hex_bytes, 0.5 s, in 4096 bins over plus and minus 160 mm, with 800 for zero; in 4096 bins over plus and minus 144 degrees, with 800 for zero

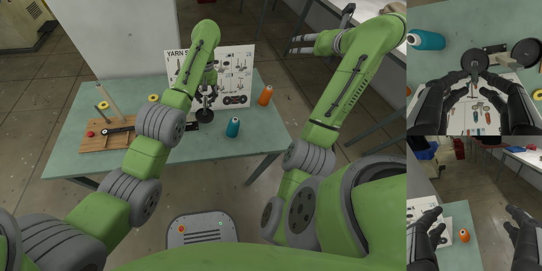R 393 307 572, 7 53 84, 100 1 -9, 116, tips 18 -66 147, 18 66 147, -18 66 146, -18 -66 147. L 8 493 503, 1 100 -1, -100 1 5, 20, tips 18 18 146, 18 -18 146, -18 -18 146, -18 18 146. Base. Camera 655, 0 85 53, 100 0 0

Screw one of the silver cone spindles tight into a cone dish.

80080080080080080013780080080080080080080080080080080080086F8C57FB8027FA49DD6F800800800800800800800800800800800800800800800
